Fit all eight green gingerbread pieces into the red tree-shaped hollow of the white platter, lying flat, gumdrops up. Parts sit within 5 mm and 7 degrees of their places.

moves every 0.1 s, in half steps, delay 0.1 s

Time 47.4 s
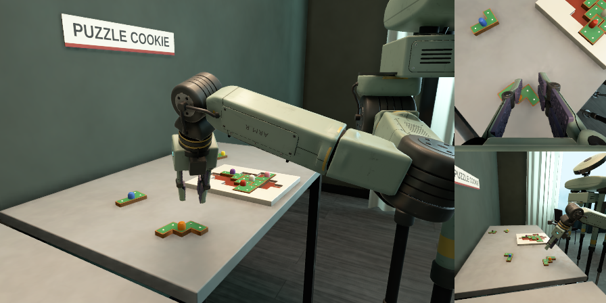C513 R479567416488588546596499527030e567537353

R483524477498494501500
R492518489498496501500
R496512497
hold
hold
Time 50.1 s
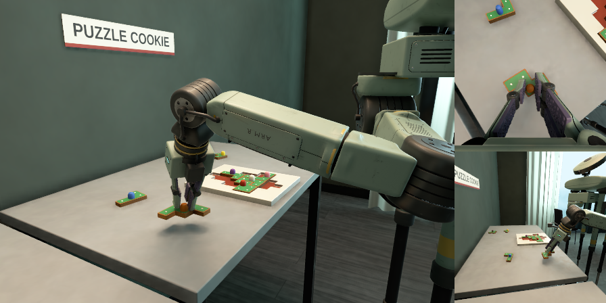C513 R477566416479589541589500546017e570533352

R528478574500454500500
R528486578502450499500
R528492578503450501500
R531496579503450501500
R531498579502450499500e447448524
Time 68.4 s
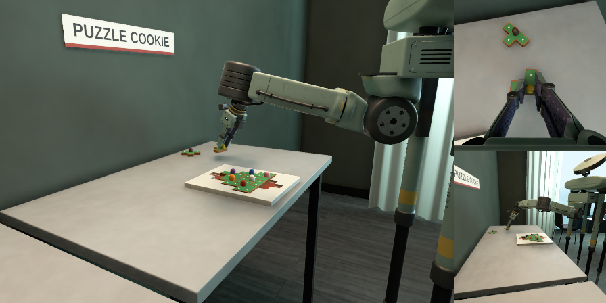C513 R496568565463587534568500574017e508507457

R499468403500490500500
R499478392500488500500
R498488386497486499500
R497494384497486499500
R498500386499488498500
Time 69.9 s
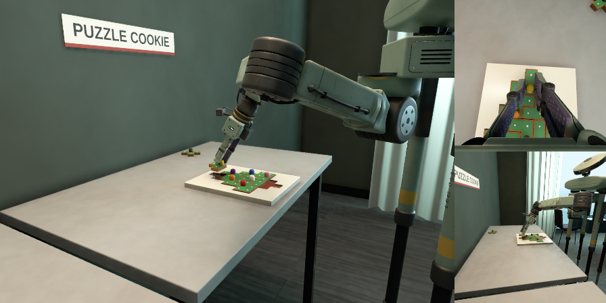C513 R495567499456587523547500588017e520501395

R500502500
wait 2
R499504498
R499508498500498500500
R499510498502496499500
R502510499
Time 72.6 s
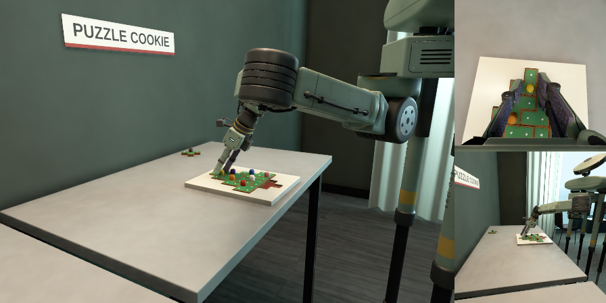C513 R496576499456587523546500589030e518505396

R497472504500498500500
R492462520
R485460540499496498500
R474462566499492498500
R465466589500490500500
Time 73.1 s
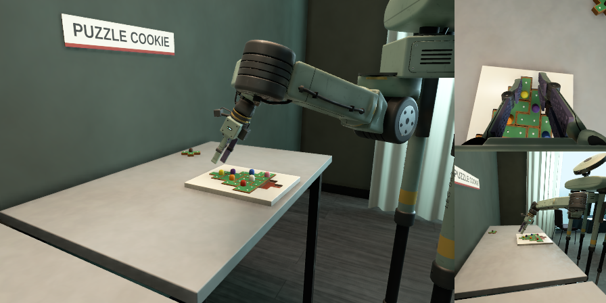C513 R492566507456587521542499591030e515500404

R459472606500488500500
R454482615500486500500
R453490616501486502500
R454494615501488502500
R454498617501488502500
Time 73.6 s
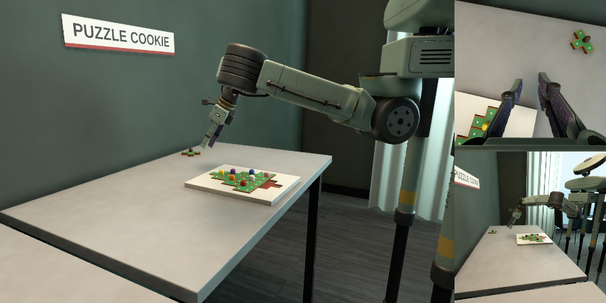C513 R480561538454588515531500595030e508500438

R454504617501488502500
R454510617501488502500
R453514616501488502500
R454518610501488502500
R460524596502490504500
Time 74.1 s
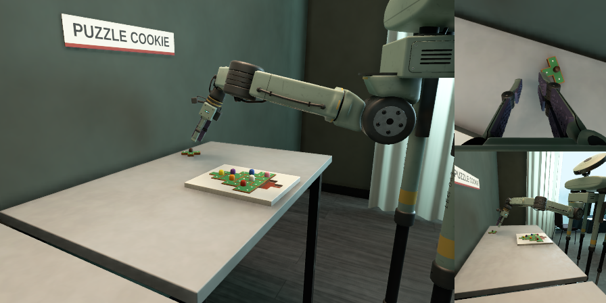C513 R468564570453588509519500598030e514509476

R467528579502492504500
R472530562501494502500
R480528540501496502500
R487524523502498504500
R492518511
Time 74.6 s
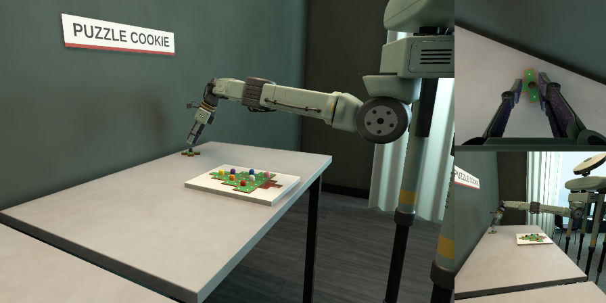C513 R462571585452588507514500599030e525518497

R497510504501500502500
hold
R497502499
hold
hold
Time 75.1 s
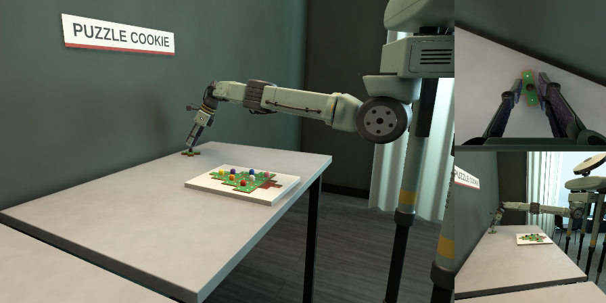C513 R461572585452587507514500599030e526519498

R499514498
R496526497
R496524500
R498514501
hold
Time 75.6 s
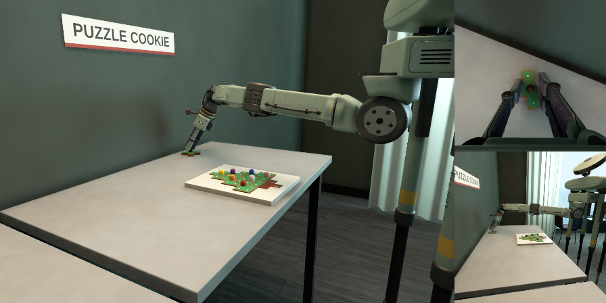C513 R461577585452587507514500599030e526521498

hold
R500502500
hold
hold
hold
R500500500500500500484
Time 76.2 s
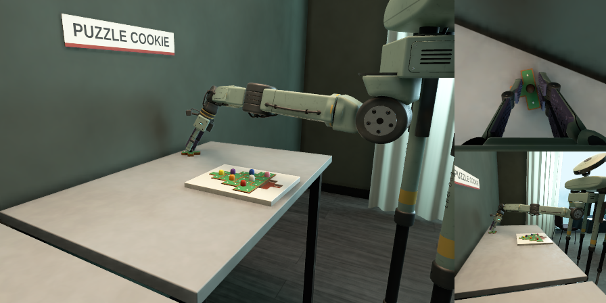C513 R461577585452587507514500599030e525521498

hold
hold
hold
hold
hold
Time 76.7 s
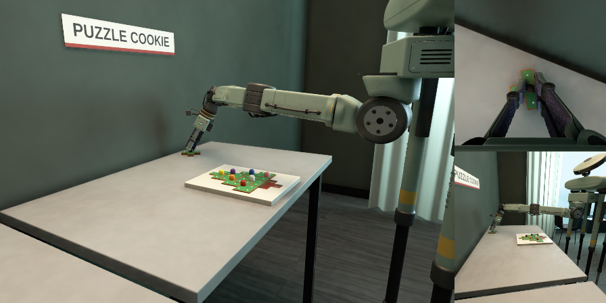C513 R461577585452587507514500599017e525521498

R500490500500500500496
R501474497
R507458487500496500500
R519450472500492500500
R533448451500488500500
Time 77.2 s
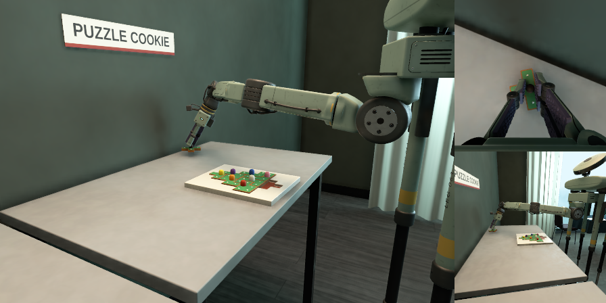C513 R462571583451587506512500599017e524518496

R546454428499482498500
R555466412499478498500
R563478401499474498500
R566486397499472498500
R567492396498472496500
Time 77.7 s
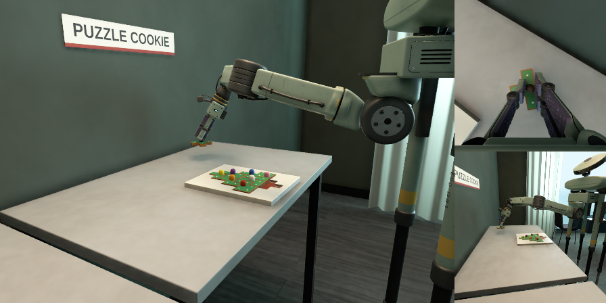C513 R476561561450587498493499600017e514505475

R566496399496474497500
R566498399497474499500
R568500398498472496500
R566502397498472496500
R566502397499472498500
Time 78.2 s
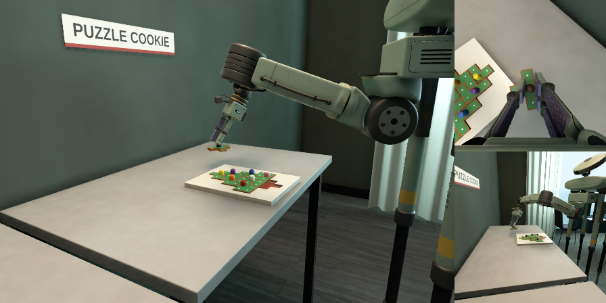C513 R496560530453587485467499594017e510497451

R566500399499474498500
R567500396498474496500
R569502395499472498500
R567504396497472499500e504492444
R568508398497472499500
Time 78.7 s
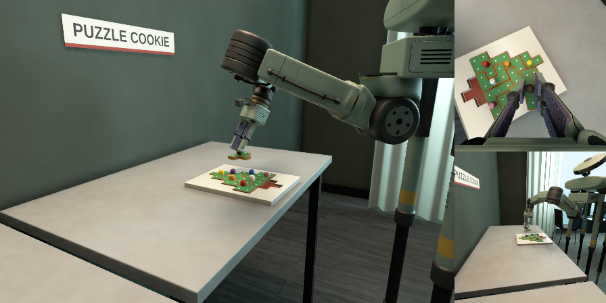C513 R513561505458587475447498585017e511493437

R563512405499474498500
R557514411498476496500
R550516424498480496500
R539518441499484498500
R529518460499488498500
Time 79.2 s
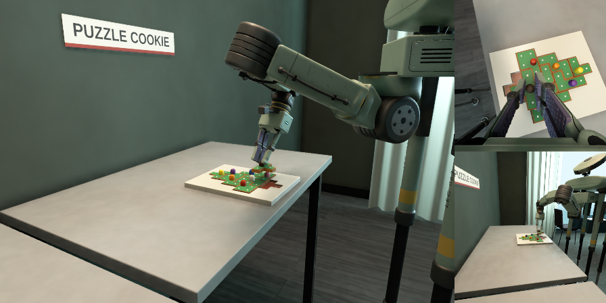C513 R529565480465587466430499571017e514491420

R516516475499492498500
R510514488
R504510495
hold
R500502500
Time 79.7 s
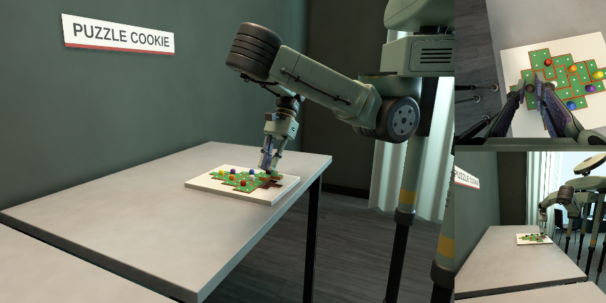C513 R531568476466587464428500569017e514492419

hold
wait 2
R500502500
R501506502
R501510502
R501512502501498502500
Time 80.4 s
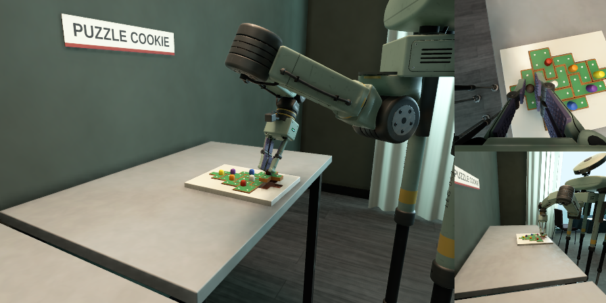C513 R531569476467587465428500569017e513492419

R500512500
R500510500500500500500
R500510500
R500510500
R500510500
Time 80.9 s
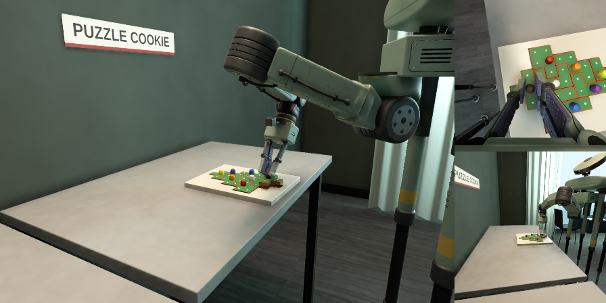C513 R531572476466587464427500568017e512494421

R499506503
R499506503
R498508501
R500508500e496512500
R500508500
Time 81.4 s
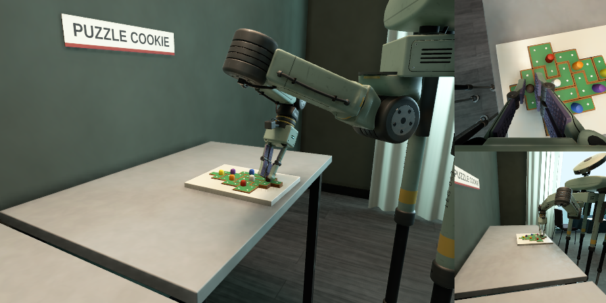C513 R531574477466587464427500568017e512495421

R500508500
hold
hold
R500500500500500500513
hold
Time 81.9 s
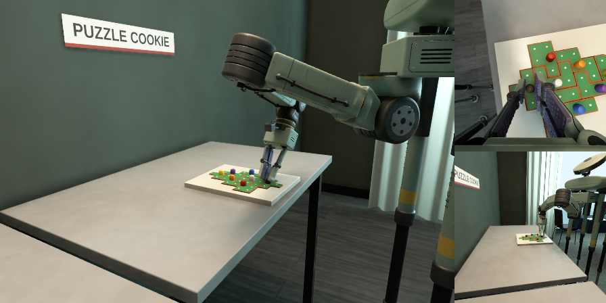C513 R531575477466587465427500568017e511496421

hold
hold
hold
R500490500
R502476499
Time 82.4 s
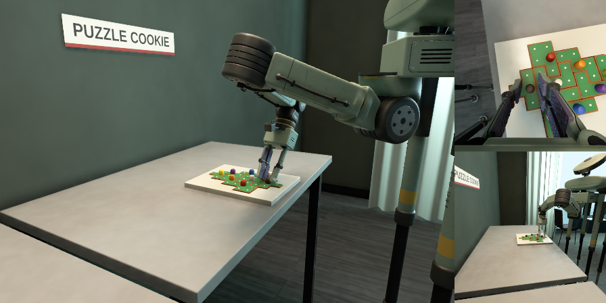C513 R531575477466587465427500568030e511496421

R504456498
R506440494
R513426491
R522418486
R527420483e524470476
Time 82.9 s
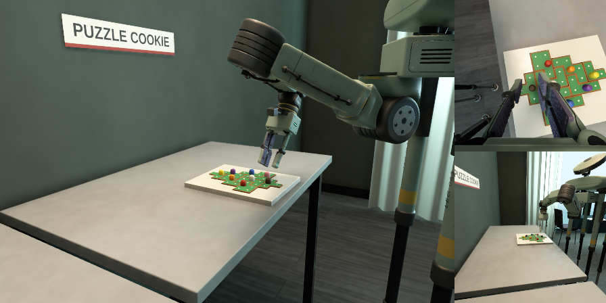C513 R533562475466587465427499569030e515489417

R531426481e520476478
R528444481
R525460482
R517478489
R511490494
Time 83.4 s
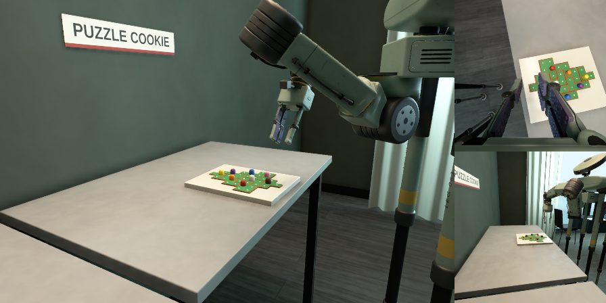C513 R541544470466587465427499569030e522482411

hold
hold
hold
R500500500
hold
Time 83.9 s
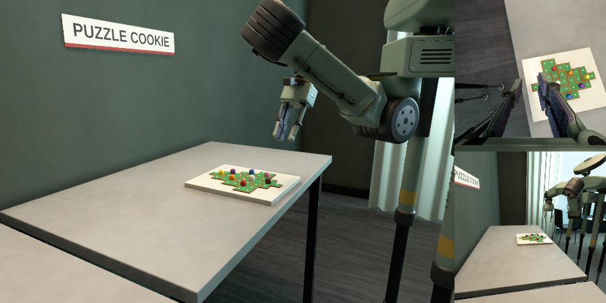C513 R542543470466587465427500568030e522481411

hold
hold
hold
hold
hold
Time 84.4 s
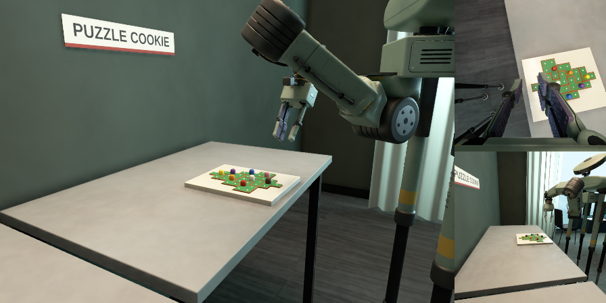C513 R542543470466587465427500568030e522481411

done
